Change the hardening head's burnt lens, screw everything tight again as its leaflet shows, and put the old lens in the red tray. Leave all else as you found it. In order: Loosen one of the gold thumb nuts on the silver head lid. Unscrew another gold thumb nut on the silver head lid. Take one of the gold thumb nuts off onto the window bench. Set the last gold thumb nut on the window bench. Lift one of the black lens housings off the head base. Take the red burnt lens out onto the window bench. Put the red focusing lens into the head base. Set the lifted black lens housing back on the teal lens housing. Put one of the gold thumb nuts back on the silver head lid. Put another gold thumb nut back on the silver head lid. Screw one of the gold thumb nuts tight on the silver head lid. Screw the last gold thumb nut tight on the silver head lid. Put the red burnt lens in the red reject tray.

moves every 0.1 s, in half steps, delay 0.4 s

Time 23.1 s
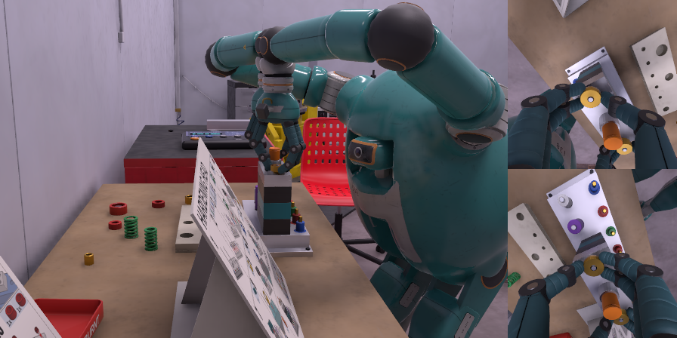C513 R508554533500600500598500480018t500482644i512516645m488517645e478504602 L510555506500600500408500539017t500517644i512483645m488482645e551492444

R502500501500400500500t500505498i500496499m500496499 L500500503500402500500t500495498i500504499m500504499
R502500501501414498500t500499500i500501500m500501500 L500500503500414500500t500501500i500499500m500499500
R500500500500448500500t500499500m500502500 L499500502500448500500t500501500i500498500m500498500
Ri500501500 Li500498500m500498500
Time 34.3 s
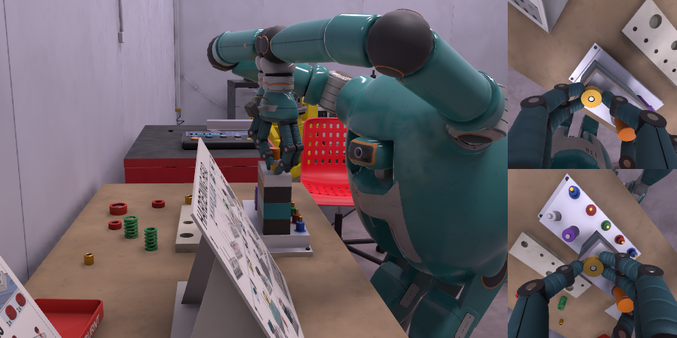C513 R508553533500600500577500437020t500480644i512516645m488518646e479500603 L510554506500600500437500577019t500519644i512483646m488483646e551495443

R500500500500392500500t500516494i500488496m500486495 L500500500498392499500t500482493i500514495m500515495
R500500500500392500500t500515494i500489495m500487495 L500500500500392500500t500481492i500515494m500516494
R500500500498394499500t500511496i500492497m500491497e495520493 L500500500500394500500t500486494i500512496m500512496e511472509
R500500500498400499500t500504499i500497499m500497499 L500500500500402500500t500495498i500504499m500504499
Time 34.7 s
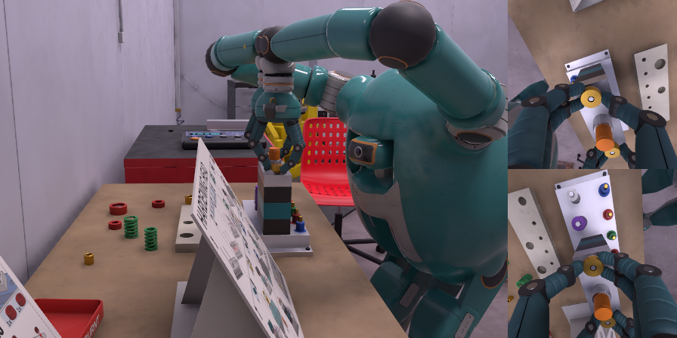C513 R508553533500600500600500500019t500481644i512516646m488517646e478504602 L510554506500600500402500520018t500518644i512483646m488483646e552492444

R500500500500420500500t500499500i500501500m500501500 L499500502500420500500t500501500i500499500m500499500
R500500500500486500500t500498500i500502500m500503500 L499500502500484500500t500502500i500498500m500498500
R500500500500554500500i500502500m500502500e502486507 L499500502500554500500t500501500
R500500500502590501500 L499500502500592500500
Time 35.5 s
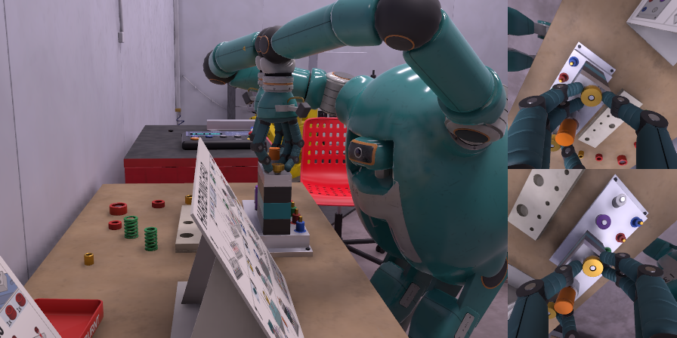C513 R508553533500600500573500568024t500478645i512518646m488520646e477509600 L510554506500600500415500447023t500521644i512480646m488481646e554485447

R500500500500608500500t500502501i500499501m500498501 L500500500502606501500t500498501i500502501m500498501e493522492
R500500500502600501500t500503499i500498499m500497499 L500500500502600501500t500497500i500502500m500502500
R500498500500580500500t500511496i500491497m500490497 L500500500500580500500t500489496i500508497m500510497
R500500500500514500500t500519491i500485494m500485494e501494506 L500502500500514500500t500481492i500515494m500516494
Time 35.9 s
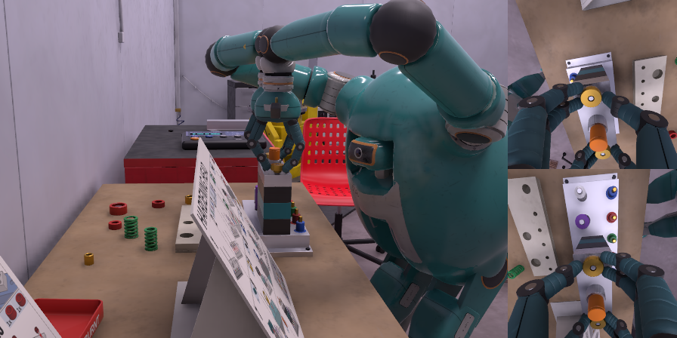C513 R508553533500600500600500495024t500479645i512518646m488520646e478504601 L510554506500600500403500525023t500521644i512480646m488481646e552490445

R500500500500446500500 L500500500500446500500t500481491m500515494
R500500500500410500500t500518493i500485495m500485495 L500500500500410500500t500481492i500514495m500517494
R500498500498396499500e494520495 L500500500500396500500e509474507
R500498500500392500500 L502498501498392499500
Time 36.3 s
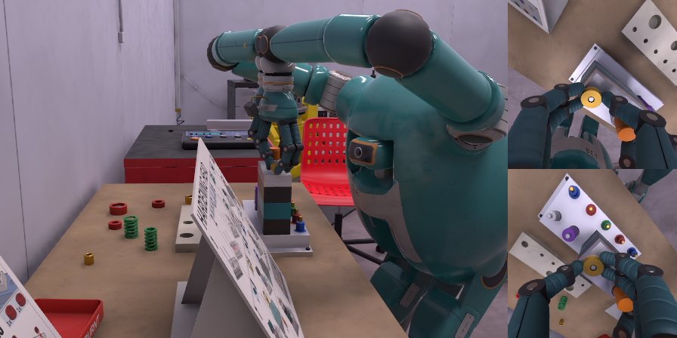C513 R508553533500600500577500437020t500481644i512517646m488518646e479500603 L510554506500600500437500577019t500519644i512483645m488482646e550495443

R500498500500392500500t500517493i500486495m500487495 L502498501498392499500
R500500500500392500500t500516494i500488496m500488496e494522495 L500500503500394500500i500512496m500516495
R500500500498394499500t500511496i500491497m500491497 L500500503500394500500t500487495i500509497m500512496
R502500501500402500500t500504499i500497499m500497499 L500500503500400500500t500495499i500503499m500504499
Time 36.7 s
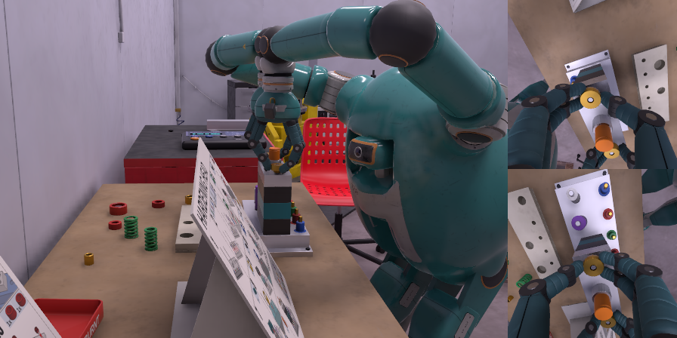C513 R508553533500600500600500500018t500482644i512516646m488517646e478503602 L510554505500600500402500519017t500518644i512484645m488482646e552491444

R499500502500414500500t500499500i500501500m500501500e498512493 L500500503500414500500t500501500i500499500m500499500
R499500502500448500500t500498500i500502500m500502500 L498500503500450500500t500502500i500498500m500498500e505486507
R499500502500482500500i500502500m500502500 L498500503500482500500
L499500502
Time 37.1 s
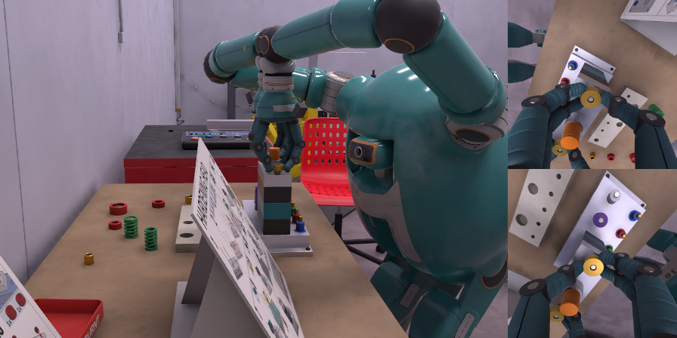C513 R508553533500600500569500572019t500481645i512516646m488517646e477508600 L510554505500600500418500443018t500518644i512483645m488482646e554486446

hold
hold
Rt500500499 Lt500499499
R500500500500520500500 L500500500500520500500i500501499
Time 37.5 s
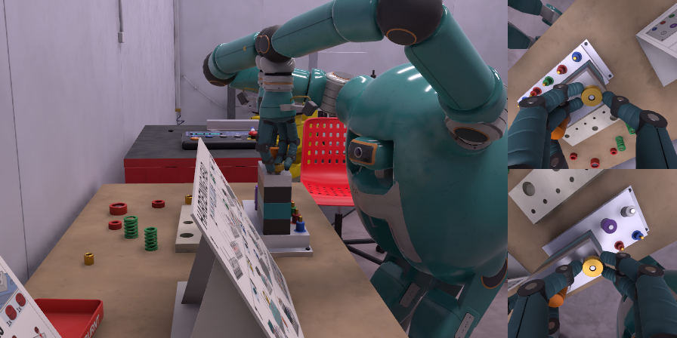C513 R508553533500600500543500590024t500478645i512519646m488519646e477510600 L510554506500600500440500420023t500521645i512481646m488481646e555483447

R500500500500556500500 L500500500500556500500
R500500500500584500500 L500500500502584501500
R500500500500598500500 L500500500502598501500t500498500e492520494
R500500500500606500500 L500500500500606500500i500502500
R502500501502608501500t500500501i500502500m500501500e505474509 L499500502500608500500
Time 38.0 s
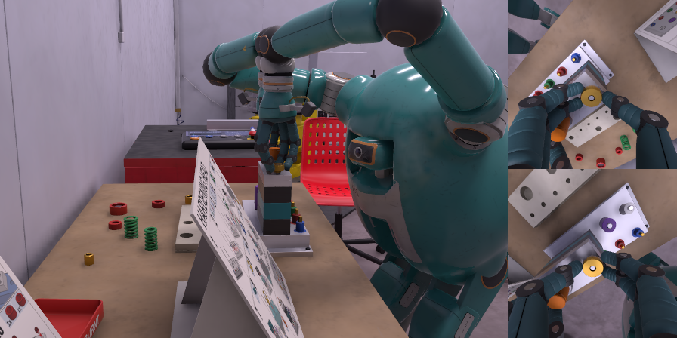C513 R508553533500600500553500585024t500478644i512519646m488520646e477510600 L510554506500600500431500428023t500521644i512481645m488480646e554484447

R502500501502606501500 L499500502500608500500
R500498500500606500500 L502500501500608500500
R500500500500602500500t500499500e507478508 L500502500502602501500i500501500m500502499e492520497
R499500502500596500500t500505499i500495499m500495499 L502500501502594501500t500490496i500507498m500509497
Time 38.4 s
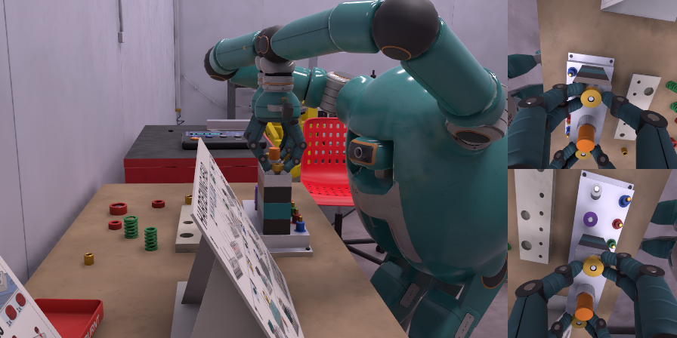C513 R508553533500600500597500525024t500478644i512519646m488520646e477507601 L510554506500600500400500495022t500520644i512481645m488480646e553488445

R502500501500550500500t500513496i500489497m500489497 Lt500482493i500513496m500515495
R500498500500476500500t500501501i500498501m500498501 L500500500500476500500
R500500500500424500500t500503499i500499500m500497499 L500500500498424499500t500486495i500509497m500510497
R500500500500402500500t500512495i500492497m500490496e494518495 L500498500498402499500e508476506
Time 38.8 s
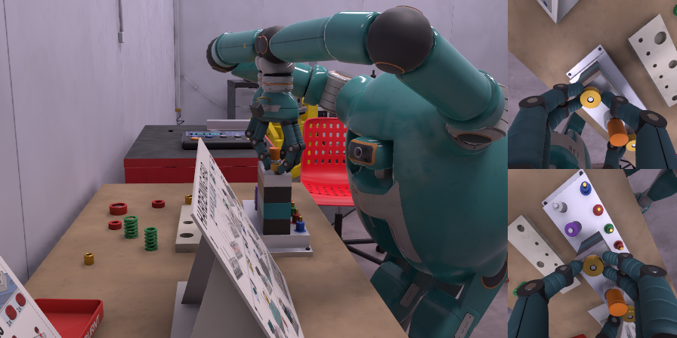C513 R508553533500600500586500448026t500478645i512521646m488521646e479501602 L510554506500600500426500568021t500520644i512481646m488481646e551493444

R500500500500394500500t500519491i500486494m500485494 L500498500500394500500
R500500500500392500500t500517493i500488495m500487495 L500500500500392500500
R501498498498392499500t500515494i500489496m500488496e495518493 L502500501500392500500e509474507
R500498500498392499500t500517493i500488496m500486495 L502498501500392500500
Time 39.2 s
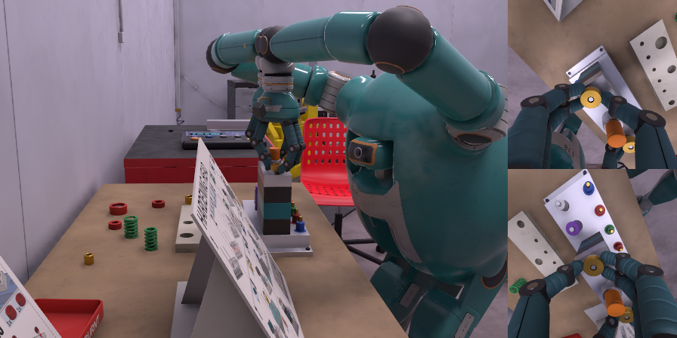C513 R508553533500600500595500470021t500480645i512518646m488518646e479502602 L510554506500600500412501548018t500518644i512483645m488482646e551493444

R500498500500396500500t500509497i500494498m500493498 L500500503500396500500t500493498i500505499m500506499
R502498501500404500500t500500499i500499500m500499500 L500500503500404500500t500499500i500501500m500499500
R502500501500450500500t500499500i500502500m500502500 L500500503500450500500t500501500i500499500m500498500
R500500503500524500500t500499500e502490504 L499500502500524500500i500498500
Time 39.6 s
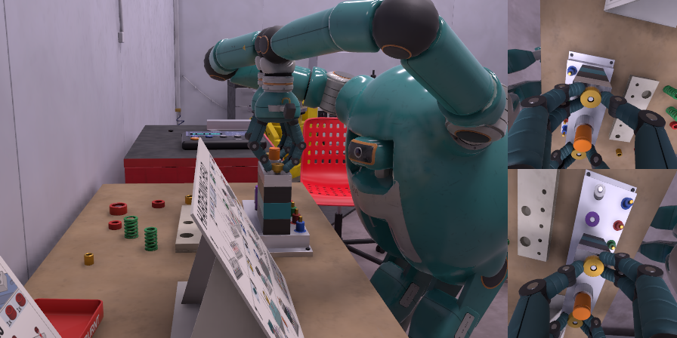C513 R508553533500600500587500549018t500482644i512517645m488517646e477506601 L510554505500600500405500469018t500518644i512483645m488482646e553488445

R500500500500576500500 L499500502500576500500e493512499
R500500500502598501500 L500500500500598500500t500499499
R499498502502606501500 L500500500500606500500i500501499
R499500502500608500500t500501499e506476512 L500500500500608500500
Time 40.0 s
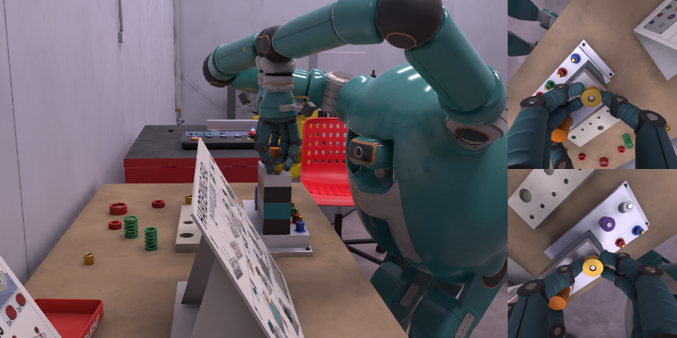C513 R508553533500600500554500584022t500479644i512518646m488518646e477511599 L510554506500600500430500428022t500520645i512481646m488481646e554484447

R502500501500608500500 L500500503500608500500
R502500501500608500500 L500500503502608501500
R500500500500602500500t500498501i500502501m500501500e506478505 L500502500502602501500t500502501i500498501m500499500e494520495
R500500500502594501500t500507499i500495499m500494499 L501500498500594500500t500494499i500505500m500506499
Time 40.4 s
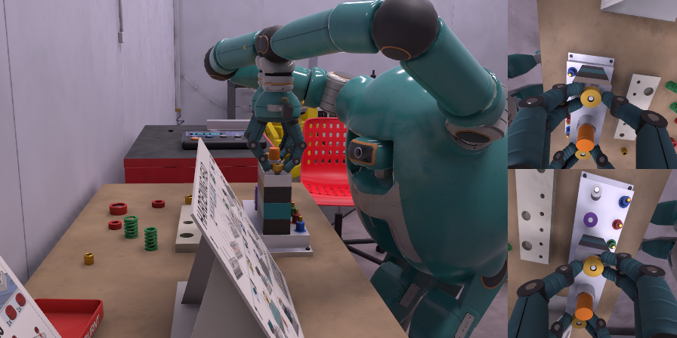C513 R508553533500600500597500525023t500479645i512519646m488520646e477506601 L510554506500600500400500494023t500520644i512480646m488480646e553489445

R500500500500550500500t500515495i500488496m500487496 L500498500500550500500t500485495i500511497m500512496
R500500500500478500500t500521491i500483494m500483494 L500500500500478500500t500479491i500516494m500517494
R500498500500424500500i500486494e497512500 L500500500500424500500i500514495
R500498500500400500500t500520492i500485495m500484494 L500500500500400500500t500480491i500515495m500517494
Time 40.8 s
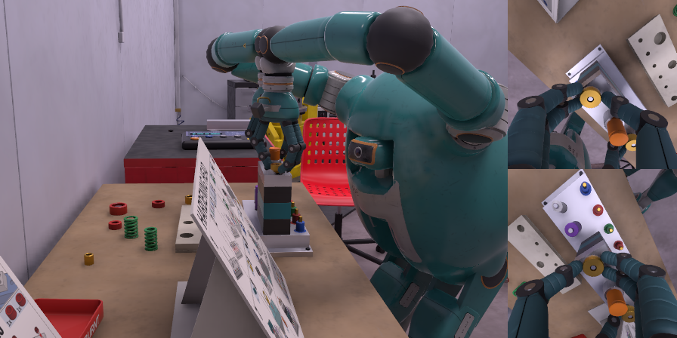C513 R508553533500600500586500448024t500479644i512519646m488520646e479501602 L510554506500600500426500567024t500521644i512479646m488480646e551494444

R500498500500394500500 L500500500498394499500e509472507
R500498500498394499500t500519492 L502500501498394499500
R500500500498392499500t500518492i500486495m500485495 L502500501500392500500i500514495
R502500501500392500500t500517493i500487495m500486495e495520493 L502500501500392500500
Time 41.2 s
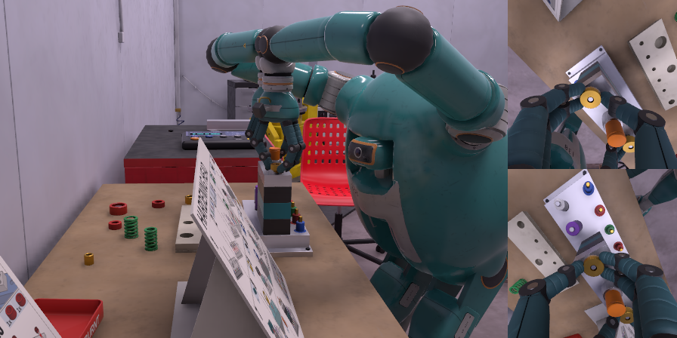C513 R508553533500600500595500470018t500482644i512517645m488517646e479501602 L510554506500600500412500548017t500517644i512483645m488482645e551493444

R502500501500396500500t500509497i500493498m500493498 L500500503500396500500t500490497i500507498m500508498
R502500501500404500500t500501500i500499500m500500499 L500500503500404500500t500499500i500501500m500500501
R502500501500430500500t500499500i500502500m500502500e498510496 L500500503500430500500t500501500i500499500m500498500e508480509
R499500502500468500500t500499500i500502500m500502500 L499500502500468500500t500501500i500498500
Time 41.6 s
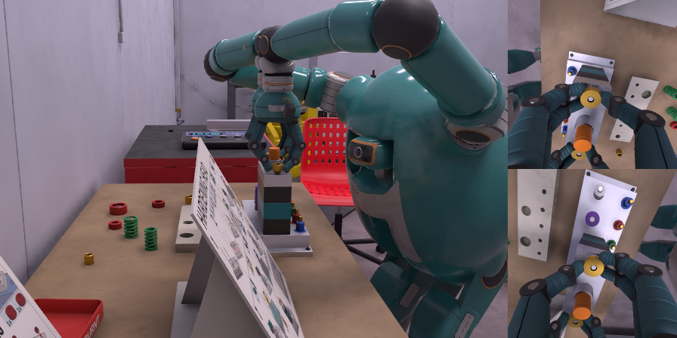C513 R508553533500600500587500549018t500482644i512517646m488517646e477507601 L510554505500600500405500469017t500518644i512483645m488483646e553488445

Lt500500499
R500500500t500500499i500501500m500501500
hold
R502500501500520500500 L502500501500520500500
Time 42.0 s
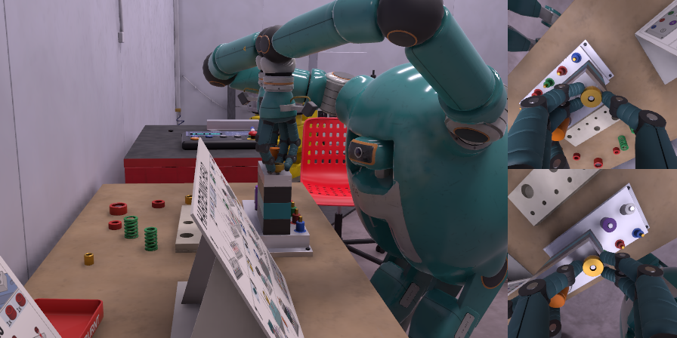C513 R508553533500600500544500590022t500480645i512518646m488519646e477510599 L510554505500600500439500420021t500520645i512481646m488481646e555484447

R502500501500556500500 L500500503500556500500
R500500500500584500500 L499500502500584500500
R499500502500600500500t500502500e506478505 L500500500500600500500
R499500502500606500500 L500500500500606500500t500498500
R500500500502608501500t500501500 L500500500502608501500e493520492
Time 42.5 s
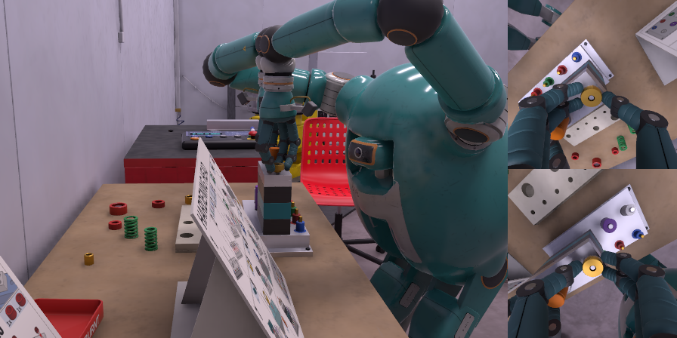C513 R508553533500600500548500588024t500479644i512519646m488520646e477510600 L510554506500600500436500423023t500521644i512480646m488481646e555484447

R500500500502606501500 L499500502502608501500
R502500501500606500500 L500500500500608500500t500498499
R502500501500602500500t500499501m500501501e507476508 L500502500500602500500t500499500i500501500m500501500
R500500500500594500500t500507498i500494499m500494499 L502500501500594500500t500490497i500508498m500508498
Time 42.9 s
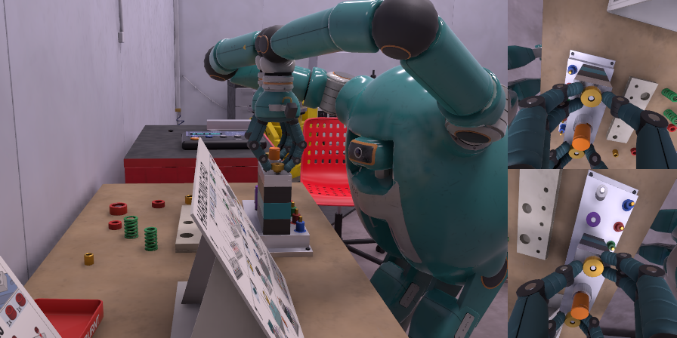C513 R508553533500600500594500534024t500479644i512519646m488520646e477506601 L510554506500600500401500485023t500520644i512480646m488481646e552489445

R500498500t500516494i500487496m500487496 L502500501499550502500t500482493i500514495m500515495
R500500500500478500500t500522491i500483494m500483494 L500502500500476500500t500480491i500516494m500516494
R500500500500424500500t500520491 L500500500500424500500t500483493i500513496m500513496e509482502
R500500500500400500500i500484494m500485494e494516498 L500500500500402500500t500488496i500509498m500510497
